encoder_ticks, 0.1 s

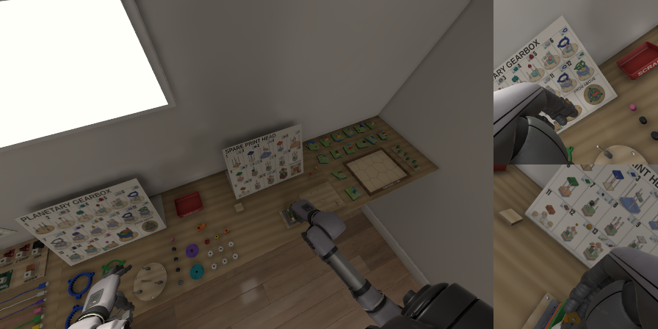R joints -30 16 119 7 -51 11, 320 -331 104, 0 0 -100, 100 -1 0, 10, tips 15 34 124, 21 58 125, 5 59 125, -12 43 56, -28 40 51. L joints -19 19 133 11 -76 13, 369 320 220, 0 0 -100, -100 0 0, 96, tips 15 12 123, 26 -105 124, 5 -106 125, -16 -106 122, -40 -102 103. Torso joints 711. Base. Head -28 58. Camera 221 -32 910, 47 -25 -85, -47 -88 0
1707,2230,3401,2133,1463,2171,10,15,34,124,21,58,125,5,59,125,-12,43,56,-28,40,51,1832,2266,3565,2172,1183,2201,96,15,12,123,26,-105,124,5,-106,125,-16,-106,122,-40,-102,103,711,0,0,2048,1730,2708

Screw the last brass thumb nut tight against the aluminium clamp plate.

1701,2299,3407,2260,1477,2054,10,15,34,123,21,59,125,5,60,125,-12,42,56,-28,39,52,1833,2263,3565,2171,1182,2199,96,15,12,123,26,-105,124,5,-106,125,-16,-106,122,-40,-102,103,711,0,0,2048,1730,2708
